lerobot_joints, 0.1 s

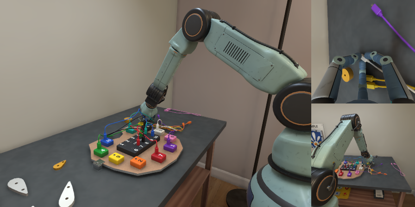R joints 13 41 95 67 -14 132, 622 -214 777, 54 -37 -75, -62 43 -66, 11, tips 0 -13 147, 12 5 147, -13 5 147. Torso joints 189. Base. Camera 34 569 1143, 53 -80 -27, -83 -56 3
{"j1.pos": 12.8, "j2.pos": 41.4, "j3.pos": 95.1, "j4.pos": 66.7, "j5.pos": -13.6, "j6.pos": 132.5, "grip.pos": 8, "thumb_x.pos": 0.0, "thumb_y.pos": -13.2, "thumb_z.pos": 146.9, "index_x.pos": 12.3, "index_y.pos": 5.2, "index_z.pos": 146.9, "middle_x.pos": -12.7, "middle_y.pos": 5.4, "middle_z.pos": 146.7, "t1.pos": 188.6, "forward.pos": 0.0, "left.pos": 0.0, "turn_left.pos": 0.0}

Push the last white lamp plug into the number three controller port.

{"j1.pos": 12.9, "j2.pos": 42.2, "j3.pos": 94.6, "j4.pos": 65.9, "j5.pos": -13.6, "j6.pos": 133.3, "grip.pos": 0, "thumb_x.pos": 0.0, "thumb_y.pos": -2.6, "thumb_z.pos": 140.4, "index_x.pos": -2.7, "index_y.pos": -1.4, "index_z.pos": 137.4, "middle_x.pos": 2.3, "middle_y.pos": -1.2, "middle_z.pos": 137.7, "t1.pos": 188.5, "forward.pos": 0.0, "left.pos": 0.0, "turn_left.pos": 0.0}
